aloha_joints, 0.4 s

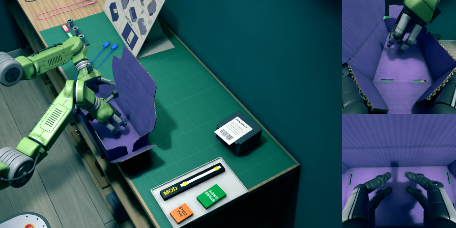R joints -30 -6 51 60 13 -94 147, 582 16 827, 51 0 -86, 1 -100 0, 32, tips 19 -24 146, 18 24 146, -18 24 146, -18 -24 146. L joints 18 24 27 29 105 -127 28, 569 132 826, 0 -89 -45, -100 1 0, 126, tips 18 98 129, 18 -93 135, -18 -95 134, -18 94 134. Torso joints 671. Base. Camera 205 -1008 2033, 35 58 -73, 86 -51 0
[0.311, 0.414, 0.477, 0.513, 1.827, -2.211, 0.482, 1.00, 0.018, 0.098, 0.129, 0.018, -0.093, 0.135, -0.018, -0.095, 0.134, -0.018, 0.094, 0.134, -0.516, -0.104, 0.893, 1.048, 0.235, -1.636, 2.560, 0.25, 0.019, -0.024, 0.146, 0.018, 0.024, 0.146, -0.018, 0.024, 0.146, -0.018, -0.024, 0.146, 0.671, 0.000, 0.000, 0.000]

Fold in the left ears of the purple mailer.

[0.331, 0.431, 0.456, 0.460, 1.929, -2.248, 0.472, 1.00, 0.019, 0.092, 0.134, 0.018, -0.088, 0.137, -0.018, -0.088, 0.137, -0.018, 0.087, 0.138, -0.514, -0.097, 0.862, 1.032, 0.219, -1.590, 2.556, 0.25, 0.019, -0.024, 0.146, 0.018, 0.024, 0.146, -0.018, 0.015, 0.146, -0.018, -0.029, 0.148, 0.670, 0.000, 0.000, 0.000]
